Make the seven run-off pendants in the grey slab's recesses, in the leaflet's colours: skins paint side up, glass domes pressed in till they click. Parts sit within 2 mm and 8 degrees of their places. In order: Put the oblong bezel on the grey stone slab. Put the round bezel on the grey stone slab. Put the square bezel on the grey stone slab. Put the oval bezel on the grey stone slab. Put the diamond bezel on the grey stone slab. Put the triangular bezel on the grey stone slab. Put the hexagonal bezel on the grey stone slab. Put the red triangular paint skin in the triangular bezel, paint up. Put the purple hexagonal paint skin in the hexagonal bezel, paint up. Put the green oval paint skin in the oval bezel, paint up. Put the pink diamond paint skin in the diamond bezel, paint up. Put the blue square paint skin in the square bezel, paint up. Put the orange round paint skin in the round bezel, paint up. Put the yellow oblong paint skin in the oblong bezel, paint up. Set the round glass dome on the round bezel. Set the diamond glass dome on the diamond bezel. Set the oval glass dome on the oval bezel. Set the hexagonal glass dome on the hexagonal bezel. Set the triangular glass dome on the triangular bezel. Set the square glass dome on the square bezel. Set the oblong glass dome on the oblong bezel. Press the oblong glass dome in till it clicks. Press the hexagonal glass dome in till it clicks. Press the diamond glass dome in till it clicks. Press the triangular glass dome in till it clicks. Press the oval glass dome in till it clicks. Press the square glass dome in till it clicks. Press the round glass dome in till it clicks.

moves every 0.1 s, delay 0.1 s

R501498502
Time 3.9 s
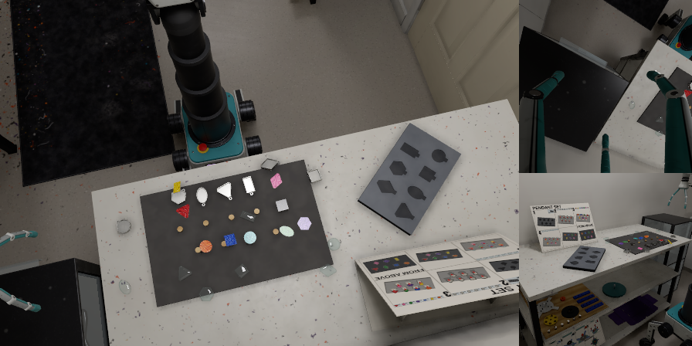C572 R355751272500600500598500520175t500404700i583548700m417548700e325674359

R501501501e502508500
R501508501e503521500
R501518501e505535501
R501527502e506544501
R501531502e507547501
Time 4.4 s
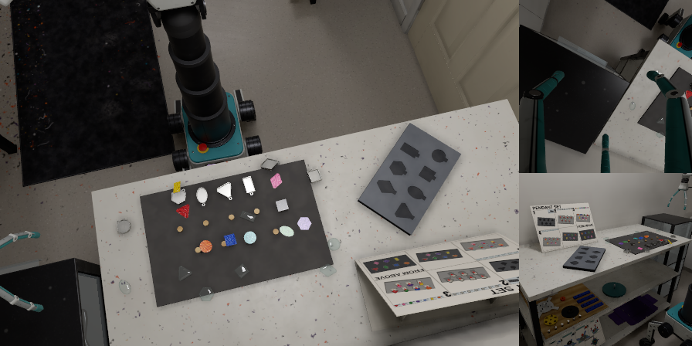C572 R355755272500600500598500520175t500404700i583548700m417548700e325679359

R501531502e506545501
R500527502e506543501
R501520501e505539500
R501510501e505528500
hold
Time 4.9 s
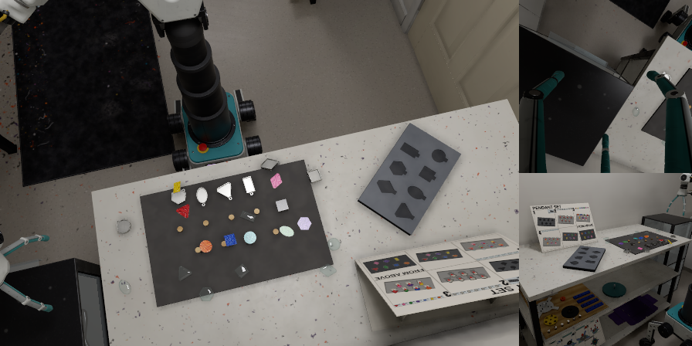C572 R355767272500600500598500520175t500404700i583548700m417548700e327696360

hold
hold
hold
hold
B498506506
B494518520
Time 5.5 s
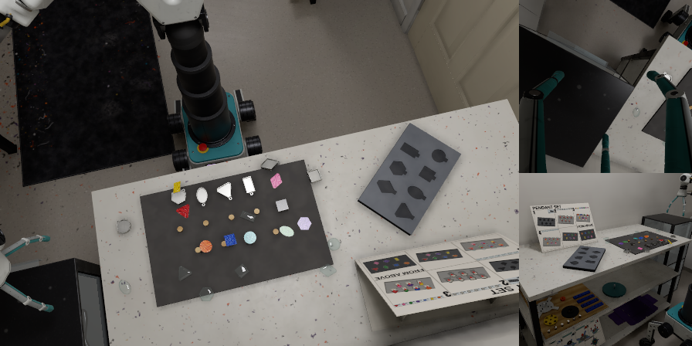C572 R355767272500600500598500520175t500404700i583548700m417548700e328700360

B489533536
B484544548
B481550555
B482550555
B485542548
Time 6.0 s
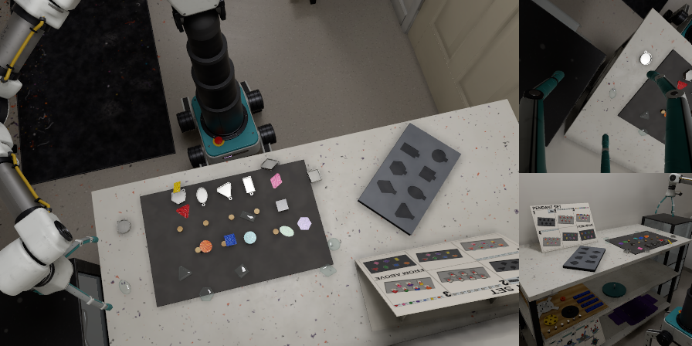C572 R395767271500600500594500534175t500404700i583548700m417548700e356700355

B489529535
B494514518
B499505510
B504508518
B507519534
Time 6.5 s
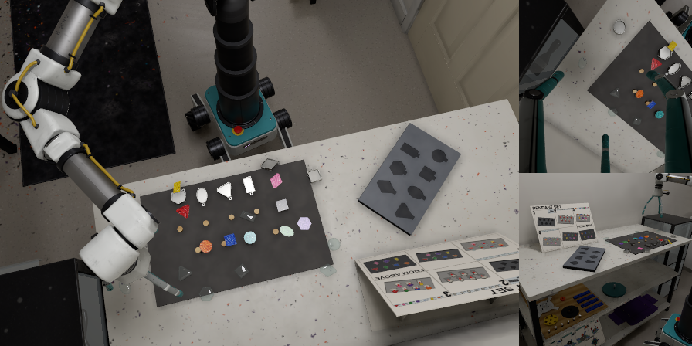C572 R428766276499600500590501544175t500404700i583548700m417548700e378700353

B509531549
B511540560
B512543566
B512542568
B512538565
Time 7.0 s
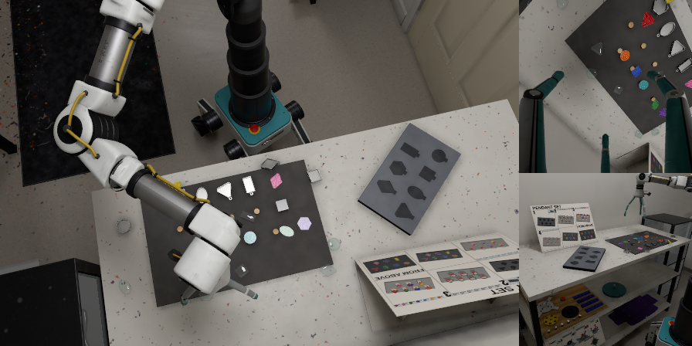C572 R478767273500600500580500560175t500404700i583548700m417548700e416700341

B510532558
B508525547
B505517532
B503508515
hold
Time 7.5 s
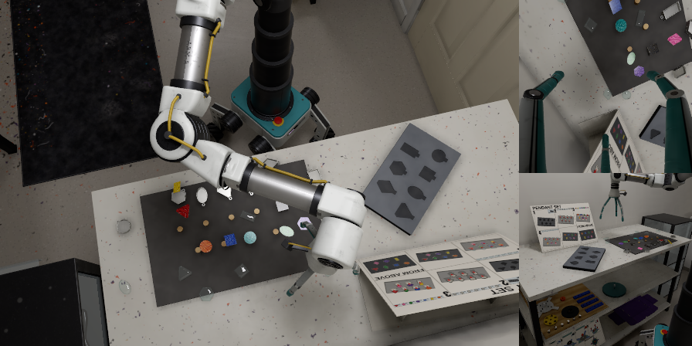C572 R531767282499600500567501574175t500404700i583548700m417548700e456700336

hold
hold
hold
hold
hold
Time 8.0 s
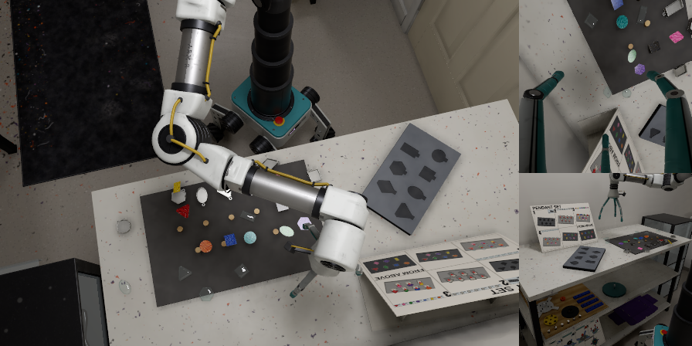C572 R531768281500600500566500575175t500404700i583548700m417548700e457700336

hold
hold
hold
R496500507t500502500i499499500m501499500
R491501513t500507500i494497500m506497500
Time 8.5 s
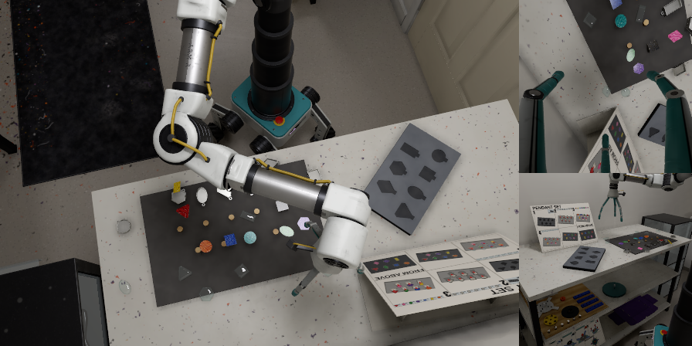C572 R532767282500600500566500575175t500404700i583548700m417548700e457700336

R486503520t500512500i490494500m510494500
R482504524t500511500i490495500m510494500
R479508529t500511500i491495500m509495500
R476509533t500511500i491495500m510495500
R474511537t500511500i491494500m509495500
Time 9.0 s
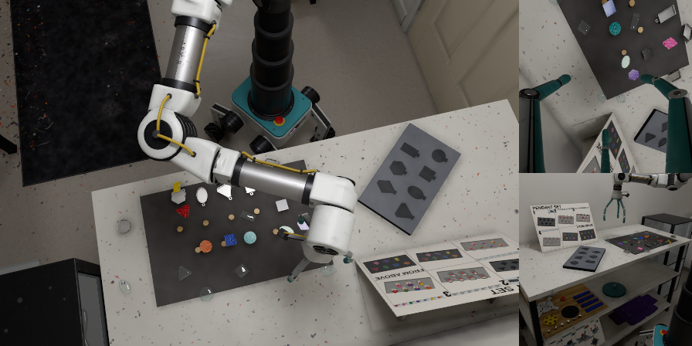C572 R527769288500600500566500575150t500419700i570541700m430540700e448699338

R472512539t500511500i491494500m509494500
R471514540500501500500t500511500i491494500m509494500
R471515540t500511500i490495500m510494500
R471515541t500511500i490495500m510495500
R471515541t500511500i490495500m510495500
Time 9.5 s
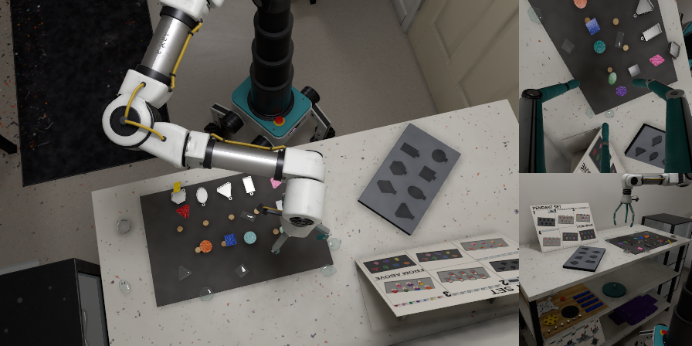C572 R515775303500600499567501574113t500438700i555531700m445531700e432693342

R472516540t500511500i490494500m510494500
R472517540t500512500i490494500m510494500
R472518539t500512500i490494500m510494500
R472518540t500512500i490494500m510494500
R472518539t500512500i490494500m511494500
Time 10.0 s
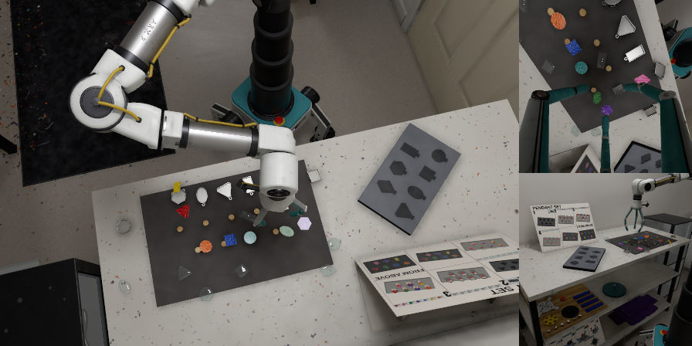C572 R503782319500600499567501574076t500458700i539523700m461522700e420681346

R472518539501501500500t500506500i490494500m510494500
R473519537t500505500i495497500m505497500
R474519536
R478517532t500507498i494496498m507496498
R481515528t500501500i498499500m501499500
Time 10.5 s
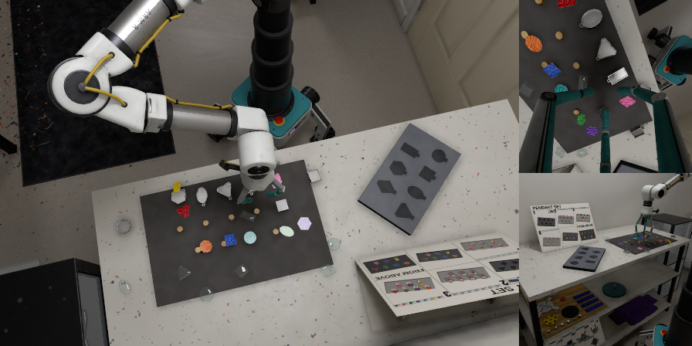C572 R492790333500600500568500574049t500470700i527516700m473515700e415670349

R484513523t500499500
R487512519
R490510515m499501500
R493508511
R496505507
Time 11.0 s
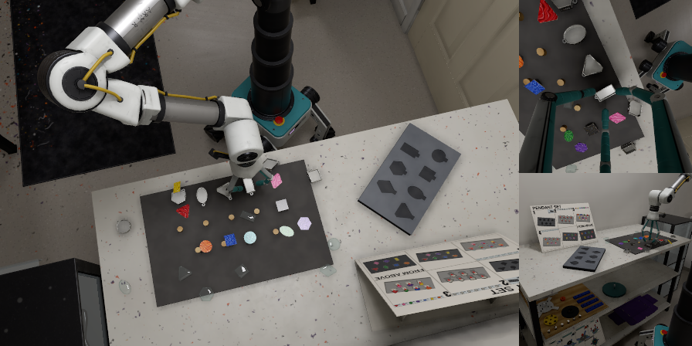C572 R486796342500600500568500574046t500471699i525515700m474514700e414666350

hold
hold
hold
R500499502
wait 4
R500498502
hold
R501498503
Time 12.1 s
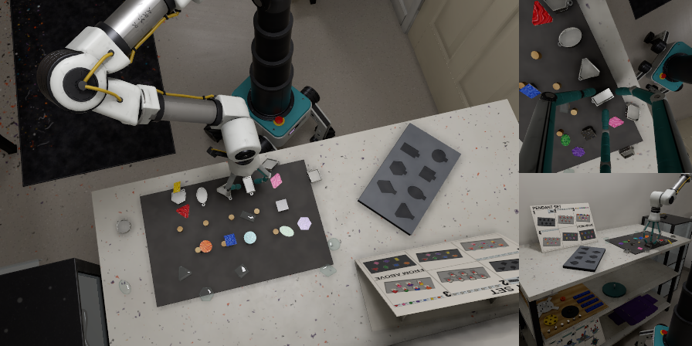C572 R484798344500600500568500574046t500471699i525515700m474515700e414667350

hold
hold
hold
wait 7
R501506500
R503512499500499500500
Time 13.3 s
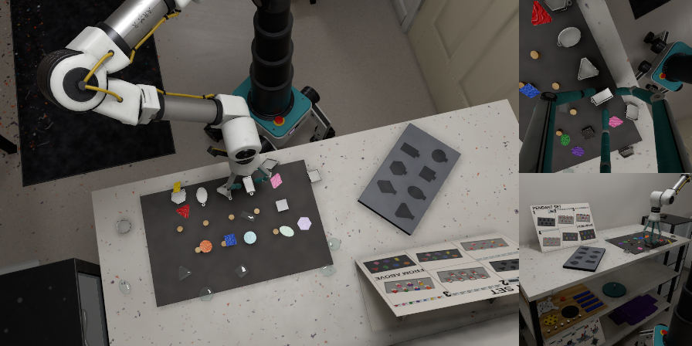C572 R485797344500600500568500574046t500471699i525515700m474515700e414667350

R503516499
R502515500
R501512501
R500509502
R500505501
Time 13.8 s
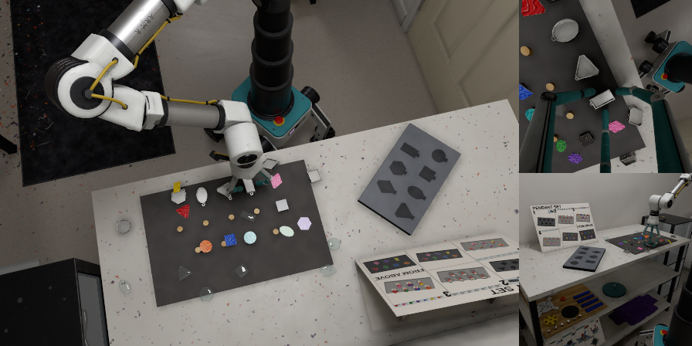C572 R485803344500600500567500574046t500471699i525515700m474515700e415673349

hold
hold
hold
Rt500502500i497498500m503498500
Rt500508500i495497500m507496500
R500499502t500510500i495497500m509495500
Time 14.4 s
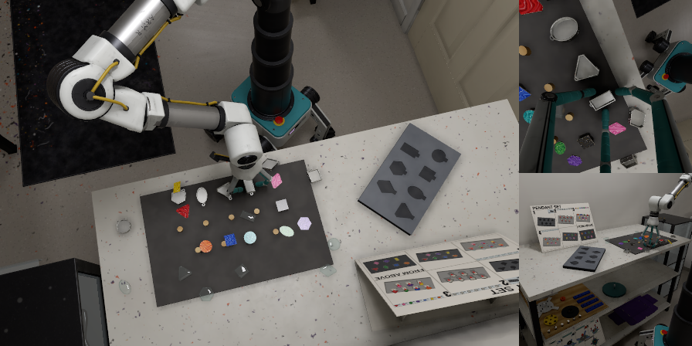C572 R485805344500600500567500574043t500472699i524514700m476514700e415674349

Rt500505500i495497500m505497500
Ri499499500m501500500
Rt500504499i494497498m505496498
Rt500508497i491495496m510494496
Rt500507498i491495497
Rt500507498i491495498m510494497
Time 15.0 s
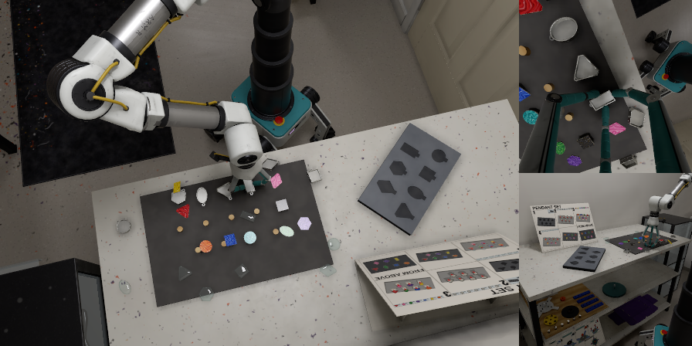C572 R485805344500600500567500574028t500480699i518510699m482510699e415674350

Rt500507498i494496498m509492497
Ri495497499m508491497
Rt500508498
Rm508491497
Rm508490497
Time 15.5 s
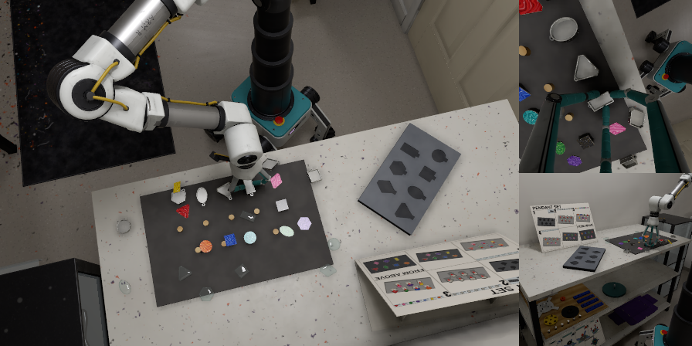C572 R485805344500600500567500574025t500481699i515509698m484511699e415674350

hold
R500495501
R501487501i497497499m508491497
R509480503499499500500
R523477507499496500500
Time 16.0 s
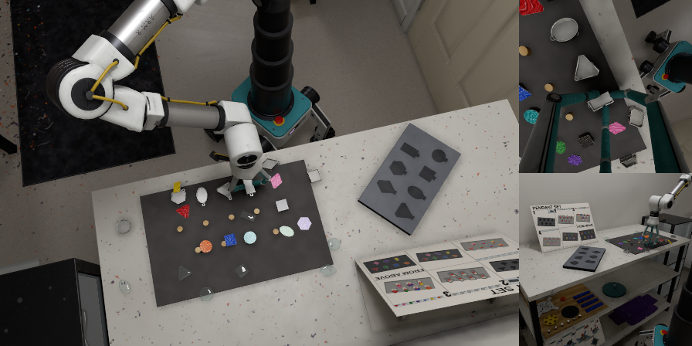C572 R485804344500600500567500574025t500481699i515509699m483510699e415673349

R541480510500494500500
R555485514500491500500
R565490515500490500500
R569493517500489500500i497498499m508490497e534569494
R571495517500490500500
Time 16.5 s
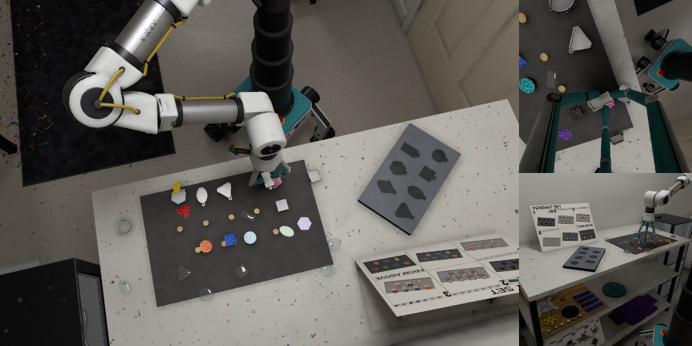C572 R501797347500600500560500580025t500481699i515509699m483510699e419685348

R571495517500489500500
R571496517499489500500
R571496517499489500500
R571498518499489500500
R571498517499490500500i499498499
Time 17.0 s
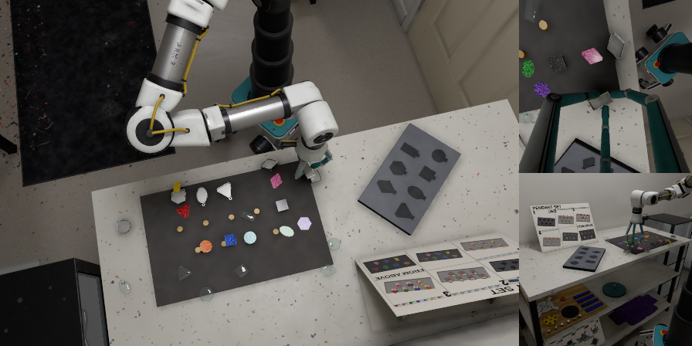C572 R530796354500600500547500588025t500481699i515509699m483510699e440712347

R570499517500489500500
R570499517500489500500
R570500517500489499500
R571500517499489499500
R571501517499490499500
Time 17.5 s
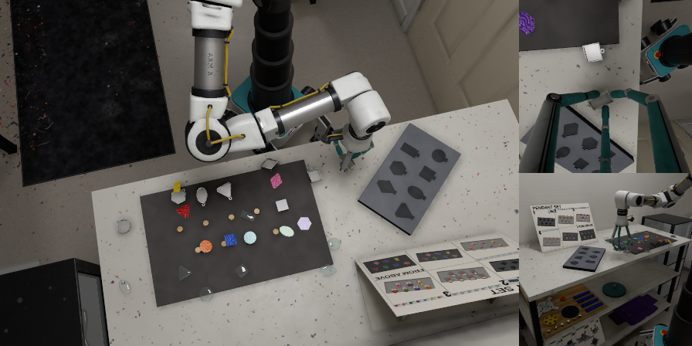C572 R559796360500600500533500594026t500481699i515509698m483510699e469726348

R570501518499490500500
R568502517499490500500
R566502517500490499500
R560503515500490499500
R552503513500492499500t499509498i498498500m510490496
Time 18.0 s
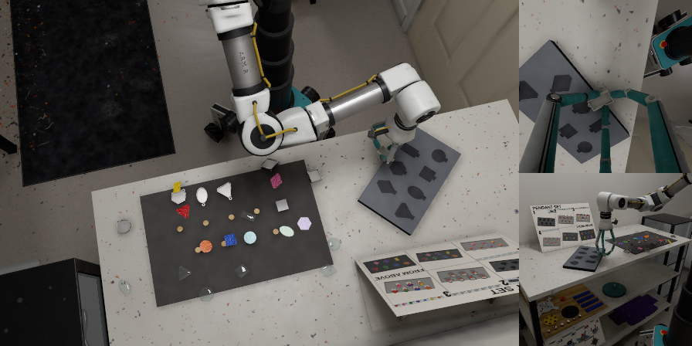C572 R587797367499600500520500598026t500481699i515509698m483510699e497729354

R540504510499494499500t499511497i497497499m511489495
R529506508499496499500t499509497i499498500m509490496
R517506505499497499500t499508498
hold
R503501502
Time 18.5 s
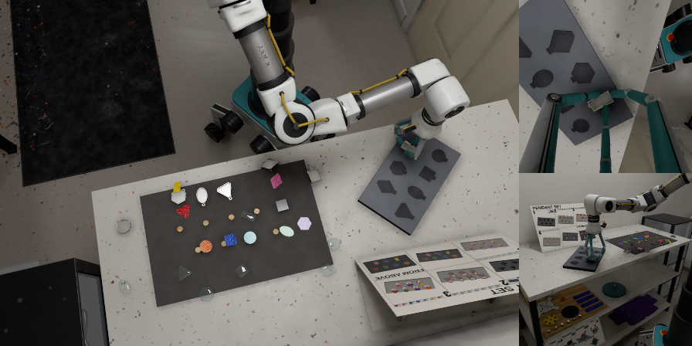C572 R603799371500600500511500599026t500481699i516509699m483510699e513728359

hold
hold
hold
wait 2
R499500502
R499502503498499499500
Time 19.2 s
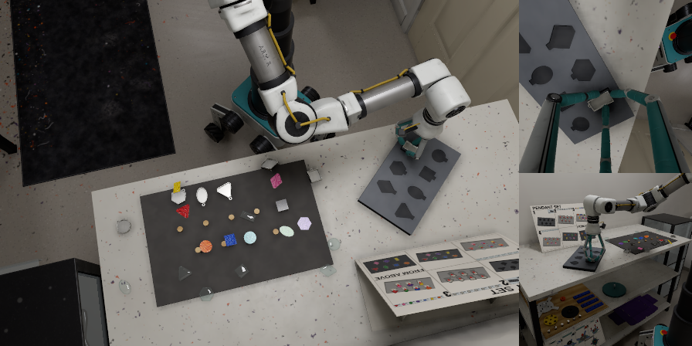C572 R604800371500600499510501599026t500480699i516508699m483510699e513728360

R499503502
R500504502
R500503501
R500503501
hold
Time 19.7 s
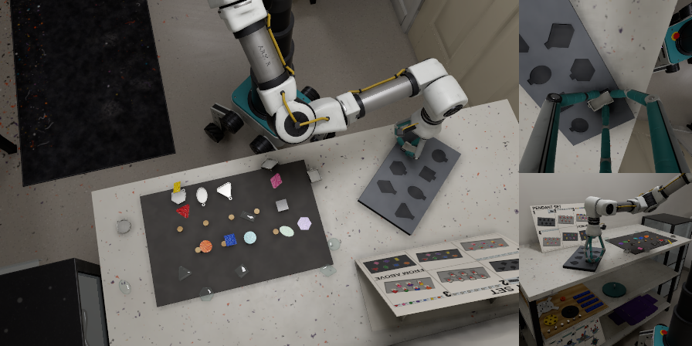C572 R604802371501600498509502600026t500480699i516508699m483510699e512728360

hold
hold
Rt500507498i499499500m506492498
Rt500502499m502497499
Rt500499500i501500500m499500500
Rt500499500i501501500m499501500
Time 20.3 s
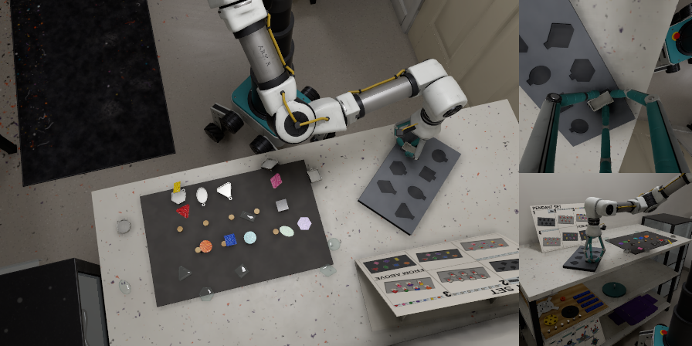C572 R604802371501600498509502600027t500480699i516508699m483510699e512729360

Rt500498500i502501500m499501500
Rt500498500i503502500m498501500
Rt500496500i504502500m497501500
Ri504503500m497501500
Ri503502500m498501500
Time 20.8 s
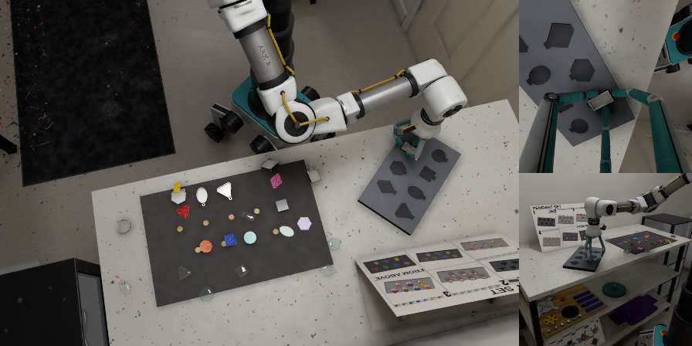C572 R604802371501600498509502600035t500475699i520511699m479512699e512729360

Ri502502500
Rm499500500
Rt500499500m499500500
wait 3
R497490499t500494500i506503500m494503500
R493482495500502500500
R480480484500504500500t500495500m495503500
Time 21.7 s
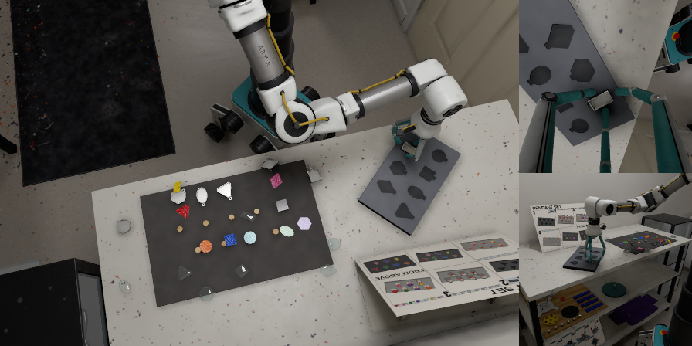C572 R604801371501600498509502600047t500470699i526515699m474515700e512729360

R466484472500507500500
R450489459500509500500
R438493452500511500500
R430495449500512500500
R427495450500513501500
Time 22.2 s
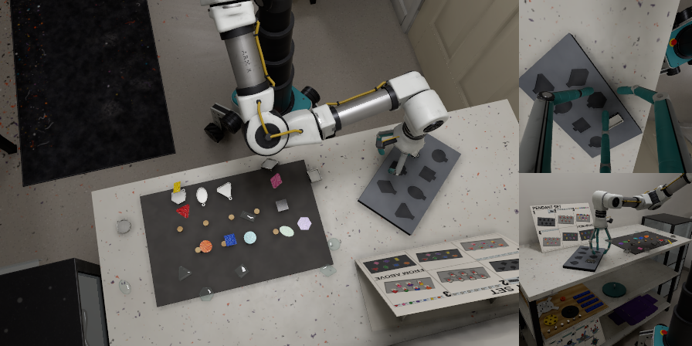C572 R587796356502600498521502598054t500467699i529516699m471517700e497727352

R425495452500513501500
R424496454501513501500
R422496456501512500500
R420496458500512500500
R419496461500512500500
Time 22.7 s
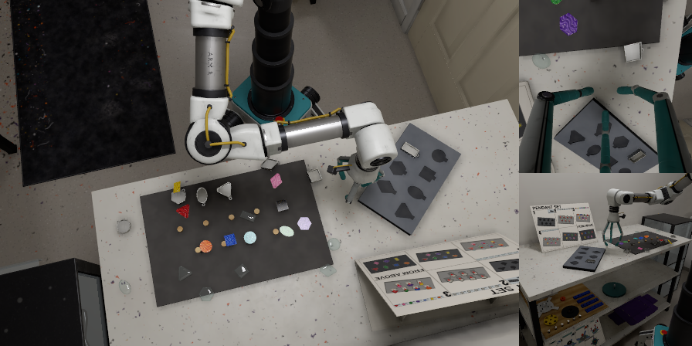C572 R556795336501600498538501593054t500467699i529516699m471517700e467720344

R418497464500512500500
R418497467500513500500
R417497469500513501500
R415497471500512501500
R414497473501512501500
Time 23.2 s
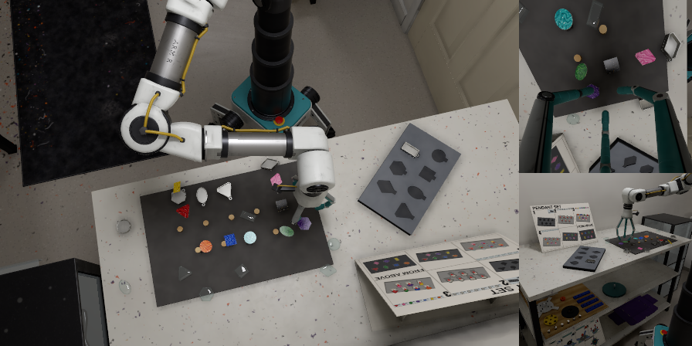C572 R522794321501600498554501584054t500467699i529516699m471517700e437704344

R413497476501512500500
R413497479500512500500
R412498482500512500500
R412498484500512500500
R411498487500512500500
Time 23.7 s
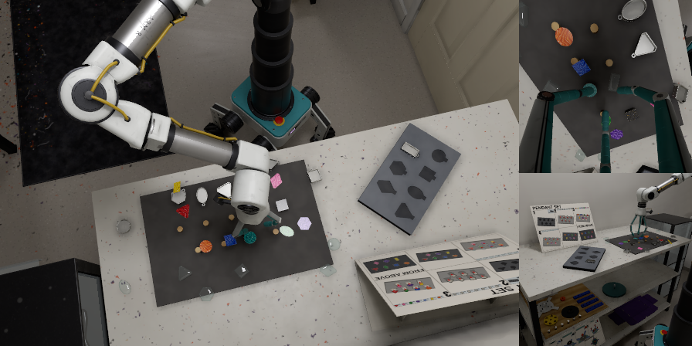C572 R487794311501600499567500574054t500467699i529516699m471517700e418677348

R411499489500512500500
R410499492500513500500
R409499494500513500500e494461512
R409499498500513500500
R409500500500513501500
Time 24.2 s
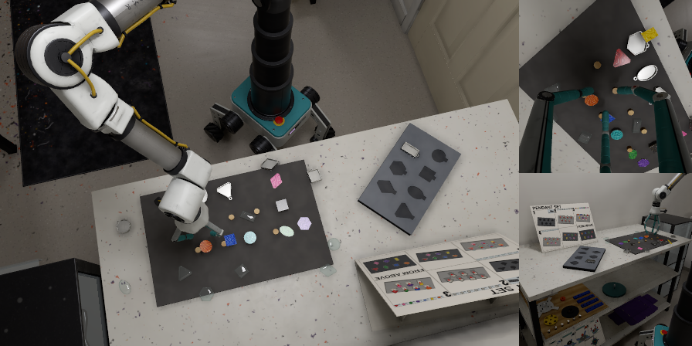C572 R450795307501600499579500561054t500467699i529516699m471517700e413652353

R409501504500513501500
R411501506500512501500
R417501508500512501500
R425501510500511501500
R437502510500509501500
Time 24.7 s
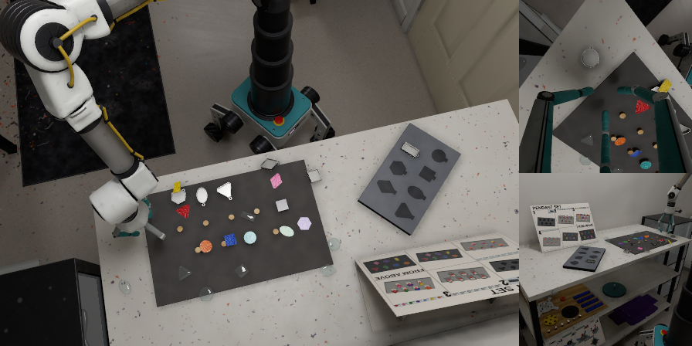C572 R414796308501600500589500546054t500467699i529516699m471517700e411643357

R449503510500507500500
R464506508501505500500
R478508506501504501500
R489507504
R496503502500501501500
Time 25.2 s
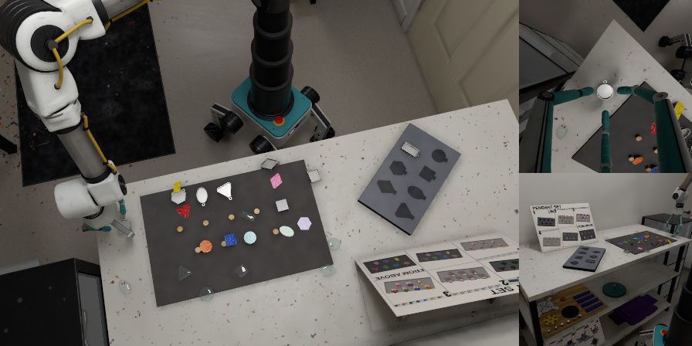C572 R397798310501600500592499538054t500467699i529516699m471517700e408646359

hold
hold
R501499502
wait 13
R503505501500499500500
R504512501
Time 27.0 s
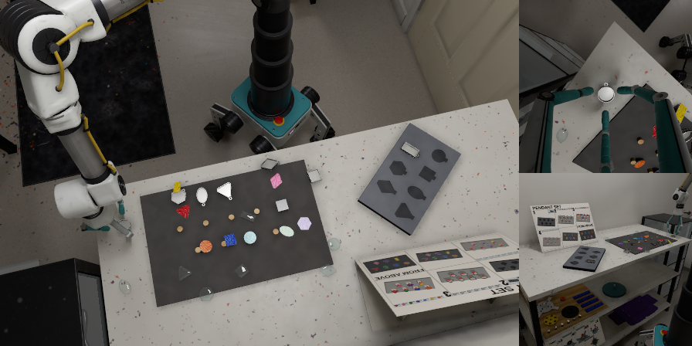C572 R396799311500600500593500538054t500467699i529516699m471517700e408647358

R504515501
R503514501
R502511502
R501508502
R501505501
